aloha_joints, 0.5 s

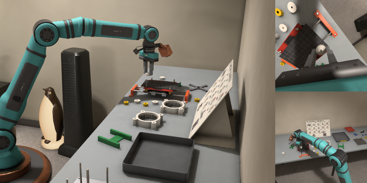R joints -5 22 76 0 82 -24, 873 77 117, 0 0 -100, -49 87 0, 33. Base. Camera 358 -1676 687, 23 91 -35, 97 -24 2
[-0.095, 0.380, 1.326, 0.000, 1.431, -0.421, 0.30, 0.000, 0.000, 0.000]

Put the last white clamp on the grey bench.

[0.008, 0.171, 1.617, -0.004, 1.345, 0.027, 0.25, 0.000, 0.000, 0.000]
